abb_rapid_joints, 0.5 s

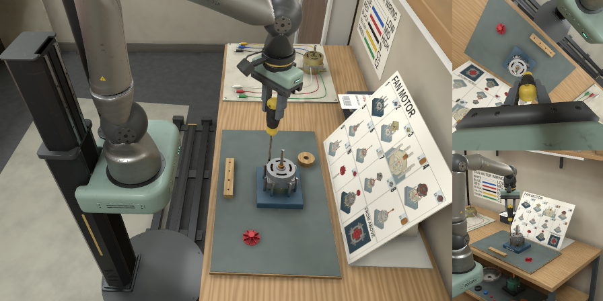R joints -17 -3 -20 113 -1 70 135, 409 -23 265, -1 -1 -100, -69 73 0, 31. Torso joints 470. Base. Camera 342 -717 802, -5 72 -69, 100 5 -2
MoveAbsJ [-17.1,-2.7,-19.7,113.4,-1.4,69.5,134.5], vmax, fine, tool0;
g_MoveTo 31.1;
Set_torso [469.8];
Set_base [0.0,0.0,0.0];

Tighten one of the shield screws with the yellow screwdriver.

MoveAbsJ [-17.6,-2.1,-20.4,112.8,-1.2,69.5,71.4], vmax, fine, tool0;
g_MoveTo 21.7;
Set_base [0.0,0.1,0.0];
